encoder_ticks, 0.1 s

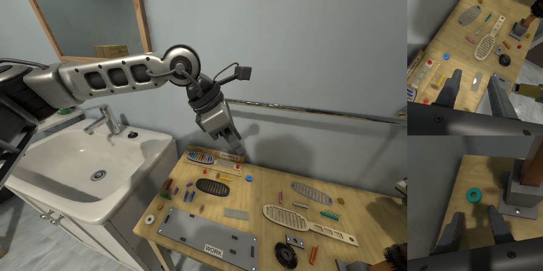R joints 87 61 -121 66 -126 59 102, 496 -620 795, 18 -64 -74, -96 -27 0, 38. L joints 101 36 -85 111 -75 63 -4, 407 -6 1034, 11 -56 -82, -98 -18 0, 41. Torso joints 356. Base. Camera 126 19 1246, 80 17 -58, 21 -98 0
3042,2746,676,2803,614,2718,3211,38,3201,2461,1085,3310,1196,2764,2003,41,356,0,0,2048

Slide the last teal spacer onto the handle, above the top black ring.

3026,2732,683,2752,633,2691,3182,38,3201,2461,1085,3310,1196,2764,2003,41,356,0,0,2048
